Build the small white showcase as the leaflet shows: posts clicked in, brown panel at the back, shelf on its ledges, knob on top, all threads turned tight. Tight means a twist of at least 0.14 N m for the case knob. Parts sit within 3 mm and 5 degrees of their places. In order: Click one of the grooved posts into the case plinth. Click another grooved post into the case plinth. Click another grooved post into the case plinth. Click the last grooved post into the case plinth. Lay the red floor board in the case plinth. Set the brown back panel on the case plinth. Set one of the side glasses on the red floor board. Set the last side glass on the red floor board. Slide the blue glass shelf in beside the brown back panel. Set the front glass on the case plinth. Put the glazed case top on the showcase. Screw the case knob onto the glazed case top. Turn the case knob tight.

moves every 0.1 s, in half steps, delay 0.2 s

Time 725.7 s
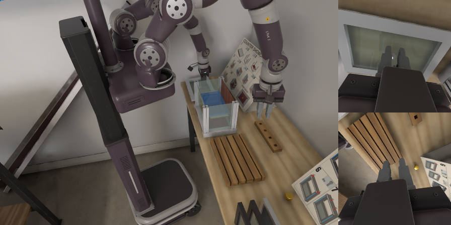C539 R575642402500600500598499482020e541524405 L533695547500600500510500401016e506575533

L488514500
L496514501
hold
L498502500
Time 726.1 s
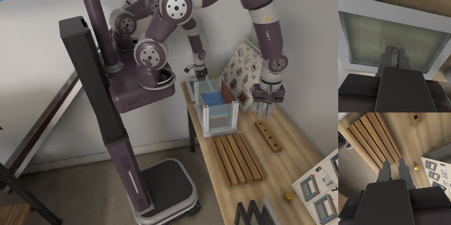C539 R575643402501600500598499482020e541524405 L530699547499600500510500401016e505578534

hold
L498498500500500500484
hold
hold
hold
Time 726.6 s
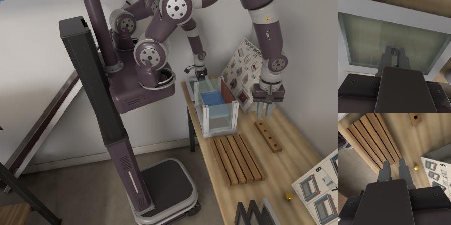C539 R575642402501600500598499482020e541524405 L530699547499600500510500401016e505578534

hold
hold
hold
hold
hold
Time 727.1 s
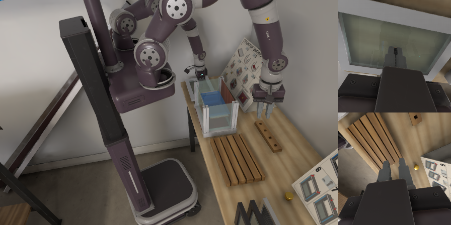C539 R575642402501600500598499482020e541524405 L530699547499600500510500401005e505578534

hold
L498484500
L498466500
R498498500 L500442498
L499422496
L500410492
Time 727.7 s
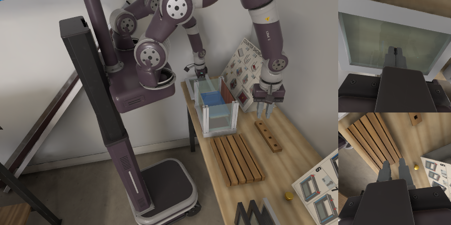C539 R575643402500600499598499482020e541524405 L530692547500600500510500401005e505571533

L500410490
L502408490
L502408490
L500410488
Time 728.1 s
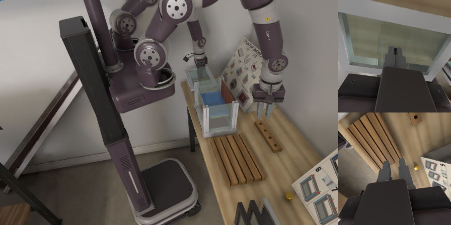C539 R575643402500600500598499482020e541524405 L530673545500600500510500401005e503553531

L501408486
L502410478
L504418468
L506434448
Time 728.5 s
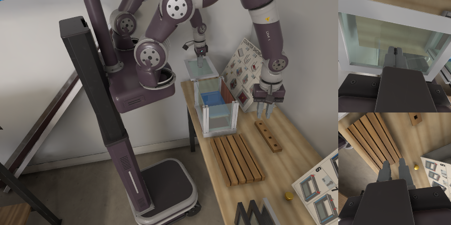C539 R575643402500600499598499482020e541524405 L531654541500600500510500401005e499536526

L509452429
L512474417
L510490412
L510496412
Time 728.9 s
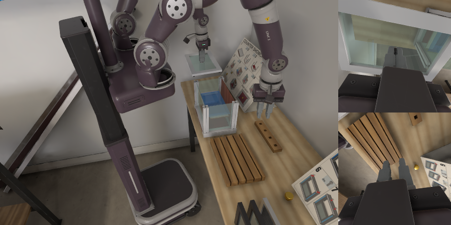C539 R575643402501600500598499482020e541524405 L533644527499600501510501401005e498527516

L511496410
L511496410
L511496410
L510498412498502500500
